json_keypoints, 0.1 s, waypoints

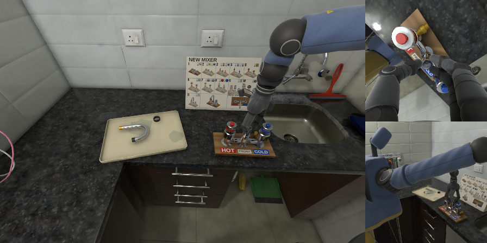R 573 -345 134, 0 0 -100, 64 -77 0, 16, tips 0 -21 176, 15 17 178, -15 19 178. Base. Head -6 44. Camera 137 -16 619, 71 -7 -70, -10 -99 0
{"arm": {"points": [572.5, -345.2, 253.8, 561.0, -331.1, 133.8, 584.3, -359.0, 133.7], "thumb": [0.0, -20.8, 176.2], "index": [15.2, 17.4, 177.9], "middle": [-15.2, 18.7, 177.8]}, "base": [0.0, 0.0, 0.000], "head": [-0.102, 0.766]}

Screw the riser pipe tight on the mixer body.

{"arm": {"points": [573.2, -344.9, 254.0, 570.2, -335.0, 134.0, 576.2, -354.2, 134.0], "thumb": [0.0, 0.2, 167.2], "index": [15.2, 3.4, 171.8], "middle": [-15.2, 2.7, 171.8]}, "base": [0.0, -0.1, -0.001], "head": [-0.084, 0.768]}
